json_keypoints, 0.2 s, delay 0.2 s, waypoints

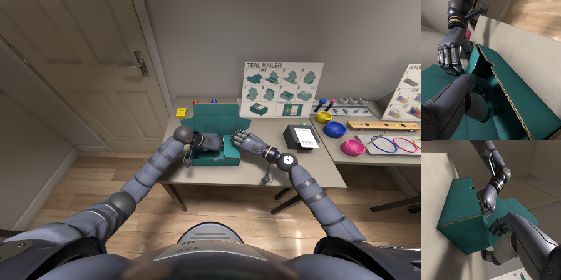R 520 -132 73, 76 33 -56, 4 83 55, 44, tips 15 17 124, 20 77 125, 4 76 125, -12 77 122, -28 79 109. L 514 -7 20, 42 -1 -91, 5 100 1, 26, tips 15 -26 124, 21 -67 125, 4 -67 126, -13 -68 122, -27 -69 109. Base. Head 0 53. Camera 121 1 606, 61 0 -79, 0 -100 0
{"right": {"points": [428.9, -170.9, 139.9, 519.1, -158.2, 55.5, 521.9, -104.8, 90.9], "thumb": [15.3, 17.3, 124.3], "index": [20.0, 76.8, 125.3], "middle": [3.9, 76.0, 125.3], "ring": [-12.4, 77.0, 121.9], "little": [-27.5, 78.9, 109.4]}, "left": {"points": [463.7, -5.9, 129.3, 515.1, 15.5, 20.6, 513.0, -30.4, 20.2], "thumb": [15.0, -26.4, 124.2], "index": [21.2, -67.2, 125.3], "middle": [3.8, -67.3, 125.7], "ring": [-12.6, -68.0, 122.0], "little": [-27.2, -69.3, 109.2]}, "base": [0.0, 0.0, 0.000], "head": [0.000, 0.921]}

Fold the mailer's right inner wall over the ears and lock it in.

{"right": {"points": [433.5, -140.5, 125.3, 525.3, -141.9, 43.3, 523.7, -89.1, 59.1], "thumb": [15.4, 24.8, 123.3], "index": [21.1, 73.3, 124.3], "middle": [3.9, 74.0, 125.3], "ring": [-12.4, 70.6, 121.9], "little": [-27.6, 73.4, 109.4]}, "left": {"points": [463.9, -7.8, 118.9, 514.9, 19.1, 10.4, 512.4, -34.3, 9.1], "thumb": [15.0, -26.5, 124.6], "index": [23.5, -82.3, 127.1], "middle": [3.8, -68.0, 125.7], "little": [-27.1, -68.6, 109.2]}, "base": [-0.1, 0.0, 0.000], "head": [0.001, 0.920]}
